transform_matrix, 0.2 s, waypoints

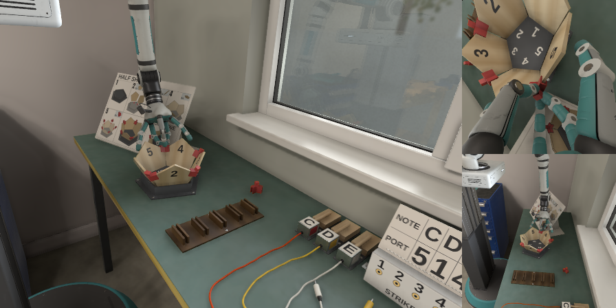R 459 62 93, -2 -51 -86, 29 82 -49, 5, tips 0 -12 145, 90 -29 144, 4 8 144, -4 9 144, -91 -30 144. Base. Camera 50 -834 486, 58 71 -40, 79 -61 7
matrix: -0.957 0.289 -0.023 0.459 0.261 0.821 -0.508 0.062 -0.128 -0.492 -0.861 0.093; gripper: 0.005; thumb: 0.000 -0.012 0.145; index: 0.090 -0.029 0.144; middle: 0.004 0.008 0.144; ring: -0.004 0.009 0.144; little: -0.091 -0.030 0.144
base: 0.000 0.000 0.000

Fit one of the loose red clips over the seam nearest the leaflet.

matrix: -0.956 0.293 -0.030 0.453 0.268 0.824 -0.500 0.055 -0.122 -0.486 -0.865 0.078; gripper: 0.000; thumb: 0.000 0.001 0.139; index: 0.096 -0.031 0.142; middle: 0.001 0.002 0.141; ring: -0.002 0.003 0.140; little: -0.096 -0.031 0.141
base: 0.000 0.000 -0.001
